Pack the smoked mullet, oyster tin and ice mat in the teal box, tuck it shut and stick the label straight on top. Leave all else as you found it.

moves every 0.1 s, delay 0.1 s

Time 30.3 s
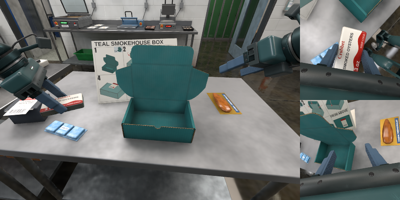C535 R562547349470568567596520522073e620557272 L437562331540590518542500409057e369542269 E505536

R532541533490507492500
R532541532491506491500
R531540532491506491500
R531539532491507492500
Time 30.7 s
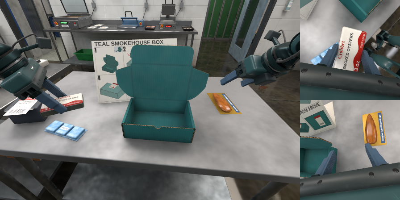C535 R576564363485580558599510512073e617559277 L437562331540590518542500409057e369542269 E505536

R529536530492506493500
R523528524494505494500
R516520517496504495500
R508510509
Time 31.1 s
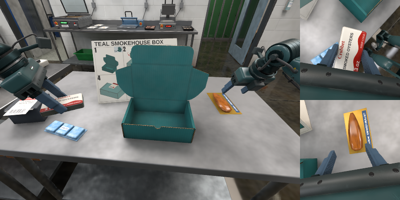C535 R587578374497587549600502503073e612560282 L437562331540590518542500409057e369542269 E505536

hold
R500499500500500500500
hold
hold
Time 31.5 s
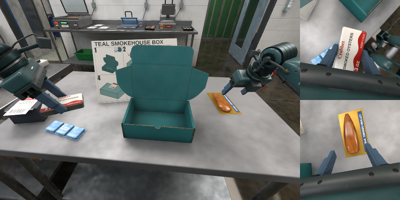C535 R588580375499588548600500502073e612560283 L437562331540590518542500409057e369542269 E505536

R500509504
R501519507
R502533511500501500500
R503539513
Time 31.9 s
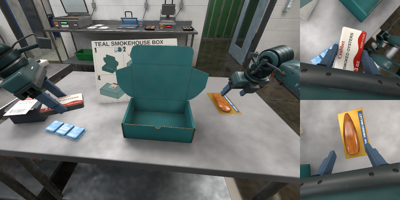C535 R589585377499588548600500502073e610562283 L437562331540590518542500409057e369542269 E505536

R502538513500501500500
R501529511
R500523509
R500517506
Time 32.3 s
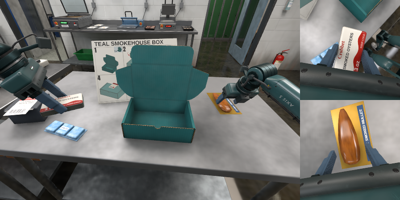C535 R589600382500588548600500501073e607567285 L437562331540590518542500409057e369542269 E505536

R500510503
hold
hold
R500501500500500500460
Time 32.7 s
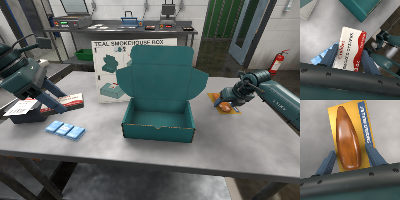C535 R590603383500588548600499501073e607568285 L437562331540590518542500409057e369542269 E505536

R500500500500500501460
R500500500500500501460
R500501500500500500460
R500501500500500500490
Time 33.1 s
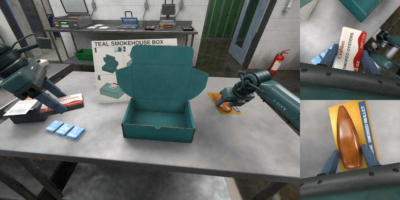C535 R589603383500588548600500501055e607568285 L437562331540590518542500409057e369542269 E505536

R500501500500500500490
R500501500500500500490
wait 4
R500489500
R500476500
R500458500
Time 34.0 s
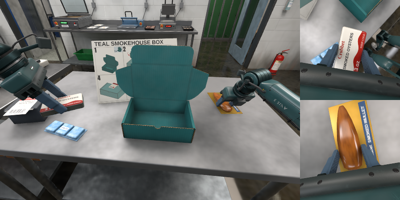C535 R589599383500588548600500501054e607566285 L437562331540590518542500409057e369542268 E505536

R500449496500498500500
R499449482501493500500
R497457465501487500500
R496470449500483500500
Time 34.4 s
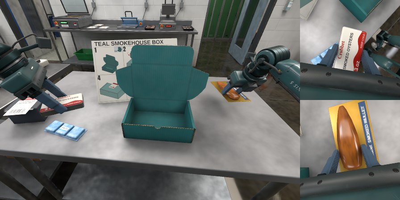C535 R589579376495587549599500510054e612559282 L437562331540590518542499409057e369542268 E505536

R495481441500479500500
R494486437500477500500
R494487435500476500500
R494487436499477500500
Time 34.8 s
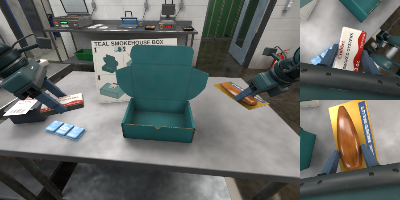C535 R586572351481587545592500540054e624558265 L437562331540590518542499409057e369542269 E505536

R492488436499477500500
R483489441499474500500
R472492451500473500500
R457499475500474500500
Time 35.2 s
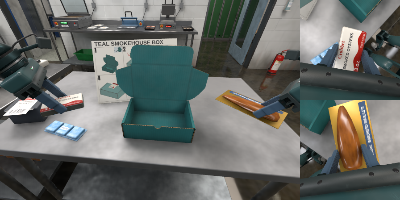C535 R579568327467587535572500569054e631553250 L437562331540590518542500409057e369542269 E505536

R446506498500477500500
R441510516499480501500
R442510523500483501500
R442510525501484501500
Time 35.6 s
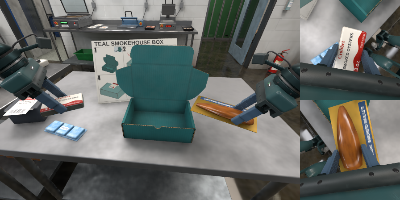C535 R556571331458588523548501588054e622560269 L437562331540590518542500409057e369542269 E505536

R442510525501484501500
R443510525500485501500
R444510525501485501500
R445510525501485501500
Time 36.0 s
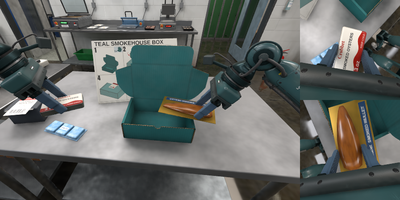C535 R532576342454588512527501596054e605563288 L437562331540590518542500409057e369542269 E505536

R447509524501486501500
R457508520501489501500
R470505514501492501500
R486502507
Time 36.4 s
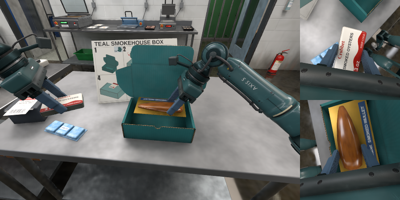C535 R514579350452588505510500600054e589563299 L437562331540590518542500409057e370542269 E505536

R496500503500499500500
R500500501
hold
R500501500
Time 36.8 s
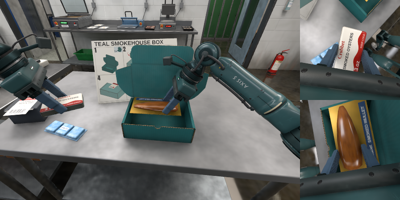C535 R513580350452588504509500600054e587562300 L437562331540590518542500409057e369542269 E505536

R501509501
R502519502
R502531502500500501500
R501538501
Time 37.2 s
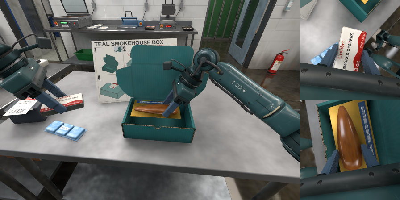C535 R513587351452588504509500600054e588566298 L437562331540590518542500409057e369542269 E505536

R500537501
R500529501
R500521500
R500516499500500500514
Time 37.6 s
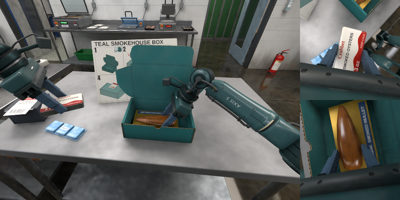C535 R513600351452587504509500600054e588572295 L437562331540590518542500409057e369542269 E505536

hold
R500503500
hold
hold
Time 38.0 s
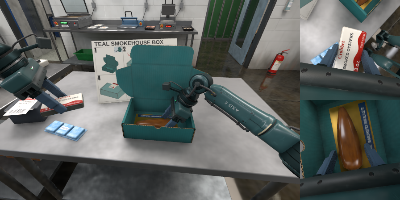C535 R513602351452587504509500600068e589573295 L437562331540590518542500409057e369542269 E505536

hold
R500488500 L511502503500502500500
R500475500 L523505507500505500500
R501459500 L539509512500508500500
R504451499500500499460 L550512516500510500500
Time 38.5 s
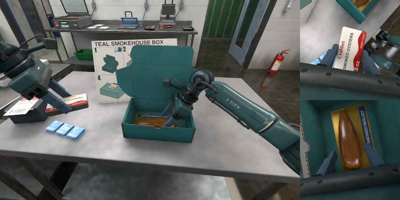C535 R513596351452587504509500600068e588569297 L443564332541590516538499408057e373543276 E505536

R517449497 L557513518501512500500
R533455495 L558514518501512500500
R547463494 L559514518501512500500e539502544
R554470493 L559513518500512500500
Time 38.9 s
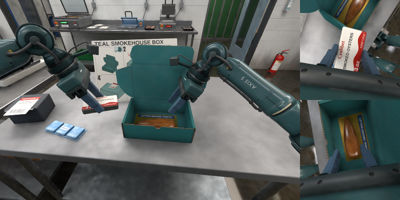C535 R523575350452588504509500600041e595560296 L467570339543590509522499402057e388545296 E505536

R557473492500500499500 L558513518501513500500
R557473494 L558513518501513500500
R554473503e521476487 L557513518501512500500
R548474517499499499500e510468495 L554512517501511500500
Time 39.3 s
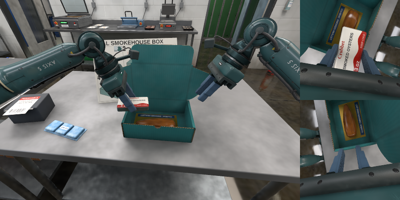C535 R546563347452588505509500600028e606552289 L492575347544590501503499400057e408546311 E505536

R531479535e490466511 L542510514501509500500
R514485548 L529507510500506499500
R504491546 L514504506500503499500
R500494535 L505501502
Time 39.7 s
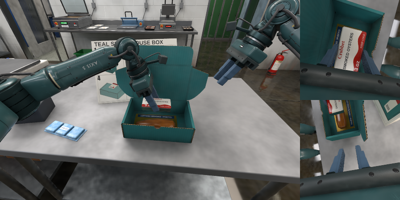C535 R558555362452588503508501600028e597540296 L508579352544590496492499400057e422547315 E505536

R499498519
R498500508
R499501502
hold
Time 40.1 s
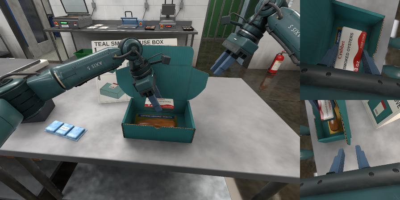C535 R558554369453588503508501600028e592537299 L508579352544590496491500400057e422547316 E505536

L499501500
L499507499
L499515498
L500524498
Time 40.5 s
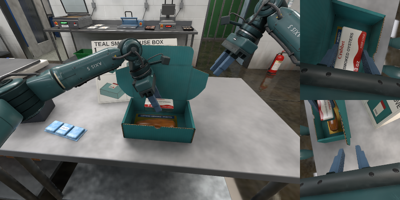C535 R558554369453588504509500600028e592537299 L508581352544590496491500400057e421548315 E505536

L500531499
L500530500
L499523500
R500500500 L499517500
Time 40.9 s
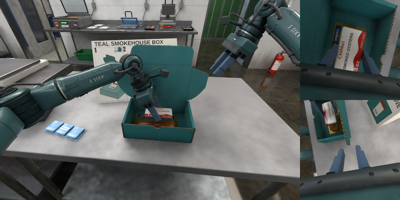C535 R558554369453588504509500600028e592537299 L508593351544590496491500400057e420554314 E505536

L499514500500500500514
L500508500
hold
L500500500
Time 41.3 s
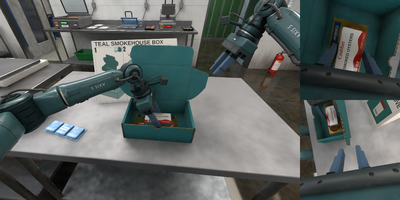C535 R558554369453588504509500600028e592537299 L508598351544590496491500400071e420556314 E505536

hold
hold
L500490500
L500478500
L498464500
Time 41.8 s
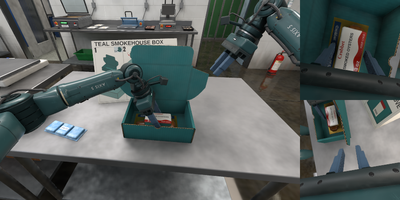C535 R558554369453588504509500600028e592537299 L508595351544590496491500400071e420554314 E505536

L492457499500501500505
L475463499500502499500
L458473498500503498500
L446485498499503497500
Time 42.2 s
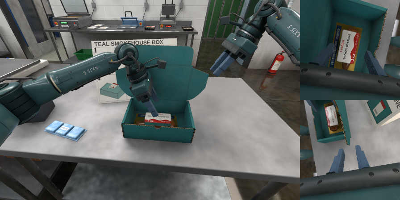C535 R558554369453588504509500600028e592537299 L501580351544589496490500401076e413548313 E505536

L444491498499504497500
L442494498499504498500
L442494498499504498500
L442493498499504497500
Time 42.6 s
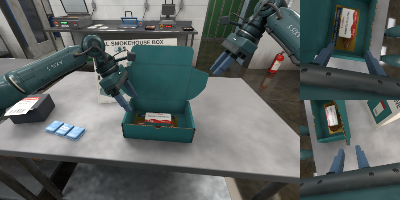C535 R558554369453588504509500600028e592537299 L477576350547588493485500401076e397549304 E505536

L443494498499504497500
L441495497500503497500
L442497497500503498500
L442501496499504498500
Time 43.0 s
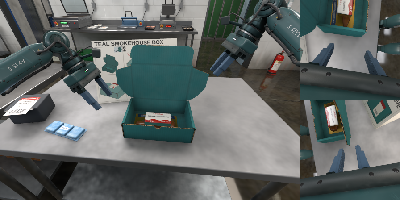C535 R558554369453588504509500600028e592537299 L453573350551586490480501402076e385549294 E505536

L442504496499504498500e481497478
L443508495499504497500
L443510494499504497500
L445513494499503498500
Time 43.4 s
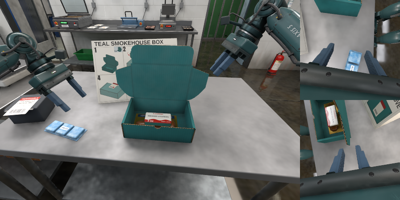C535 R558554369453588504509500600028e592537299 L429576348553583486474500403076e378549285 E505536

L448513495500503498500
L460510495
L472507496499502499500
L485504498
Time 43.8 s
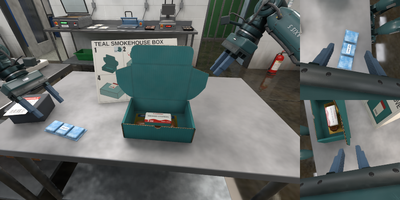C535 R558554369453588504509500600028e592537299 L410580346555582484471501404076e376550281 E505536

hold
hold
hold
hold
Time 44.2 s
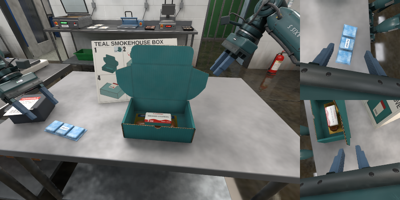C535 R558554369453588504509500600028e592537299 L407581345555582482470500405076e376550281 E505536

L504509500
L508519500
L512530499500501500500
L514536498
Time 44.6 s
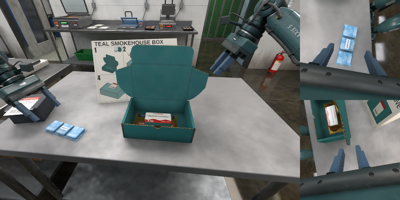C535 R558554369453588504509500600028e592537299 L409586345555582482470500405076e376552281 E505536

L514536498
L512528498
L509521498
L507516498
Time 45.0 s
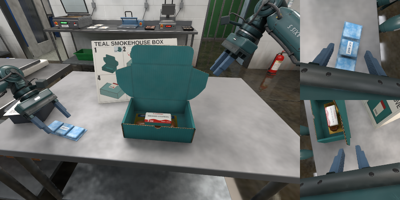C535 R558554369453588504509500600028e592537299 L415599344555582482469500405076e376556280 E505536

L504509499
hold
L500500500
L500500500500500501460
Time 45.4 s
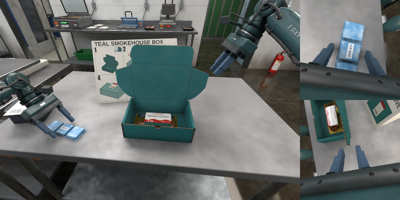C535 R558554369453588504509500600028e592537299 L416603344555582482469500405076e376556279 E505536

L500500500500500501460
L500500500500501500460
L500500500500501500460
L500500500500500500460
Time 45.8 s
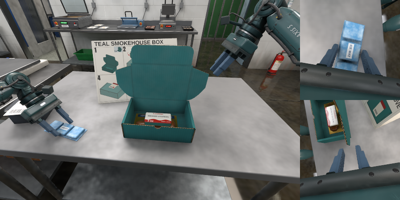C535 R558554369453588504509500600028e592537299 L416603344554582481468500405052e376556280 E505536

L500500500500500500490
L500500500500500500490
L500500500500500500490
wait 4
L500488500
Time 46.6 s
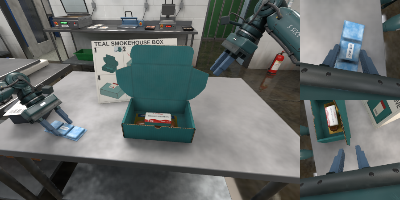C535 R558554369453588504509500600028e592537299 L416603344554582482468500405051e376556280 E505536

L500475500
L501458500
L505449500e500484503
L518448501500499500500
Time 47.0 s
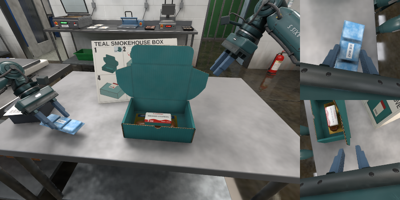C535 R558554369453588504509500600028e592537299 L417587344554582482468500405051e376552280 E505536

L533455502500498500500
L548464503500498499500
L556472504500497499500
L561478504500496500500
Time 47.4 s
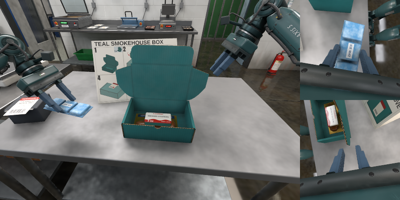C535 R558554369453588504509500600028e592537299 L435572345555582484472500404051e380549287 E505536

L562483504500496500500
L563490505500496500500e522496525
L564498506500496500500e524496525
L563506506500495500500e526500524
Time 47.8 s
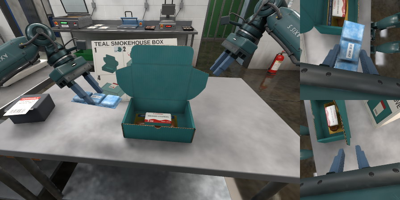C535 R558554369453588504509500600028e592537299 L461567347555582487477500403051e389547297 E505536

L562512506500495500500
L562516507500494499500
L562518507501494499500
L560518507501495500500
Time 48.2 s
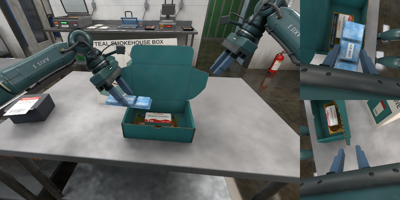C535 R558554369453588504509500600028e592537299 L487573349557582491485500401051e402549307 E505536

L557517506500495500500
L546514505500496500500
L533511504501497500500
L516505503501498500500
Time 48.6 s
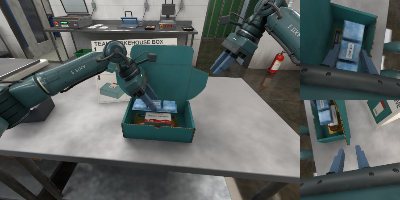C535 R558554369453588504509500600028e592537299 L507578351557582494490500400051e415551313 E505536

L505502501
hold
hold
hold
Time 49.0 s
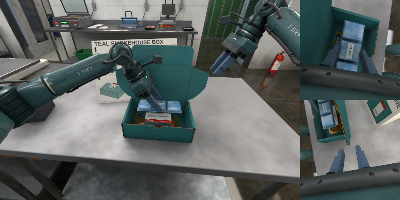C535 R558554369453588504509500600028e592537299 L508579351557582495491500400051e416551313 E505536

hold
L499508501
L500516501
L500523500
L500524500
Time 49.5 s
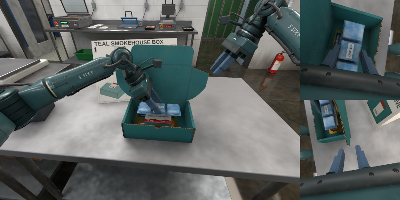C535 R558554369453588504509500600028e592537299 L508584351557582495491500400051e416554313 E505536

L499522500
L500516500500500500514
L500509500
hold
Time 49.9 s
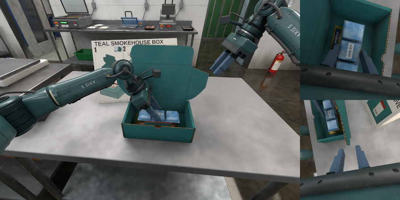C535 R558554369453588504509500600028e592537299 L508591351557582495491500400060e415557312 E505536

hold
hold
hold
L500489500
L498477500500500500463
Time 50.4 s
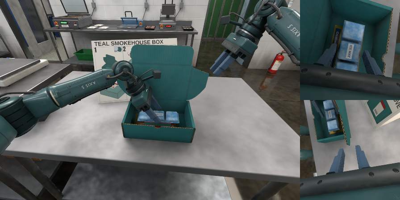C535 R558554369453588504509500600028e592537299 L508590351557582495491500400065e415557312 E505536

L490464500
L479459501
L463462502500500501500
L451470503500500502500
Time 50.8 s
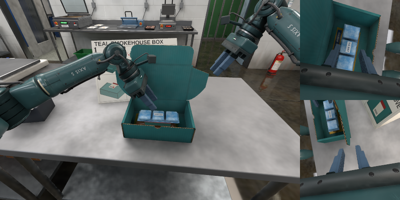C535 R558554369453588504509500600028e592537299 L500575352557582495491500400037e410550311 E505536

L445473504500500502500
L444473504500500502500
L444474504500500502500e474485485
L443474504500500502500
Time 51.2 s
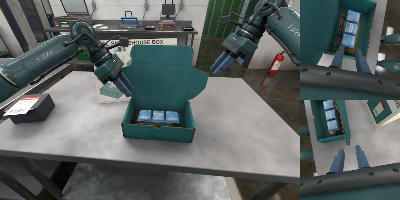C535 R558554369453588504509500600028e592537299 L476564354554584496492501400028e398545305 E505536

L444475503500501503500
L446475506
L456477516500500503500
L470482528500500504500
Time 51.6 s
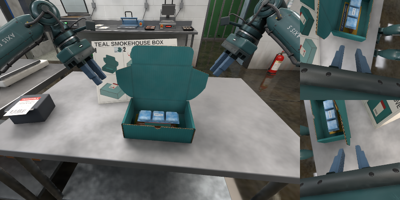C535 R558554369453588504509500600028e592537299 L454554358551586496491501400028e393540301 E505536

L497492538500500504500
L521503542500500503500
L528507536
L522506525501500502500
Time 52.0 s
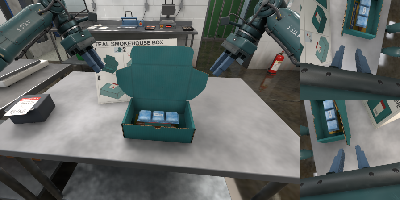C535 R558554369453588504509500600028e592537299 L457553373548588495491499400028e408534310 E505536

L512504513
L505502505
hold
hold
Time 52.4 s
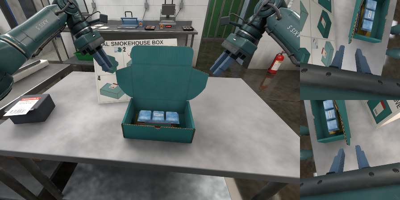C535 R558554369453588504509500600028e592537299 L461554376547588496491500400028e413533312 E505536

hold
hold
R496508500 L504508500
R492516499 L508516499
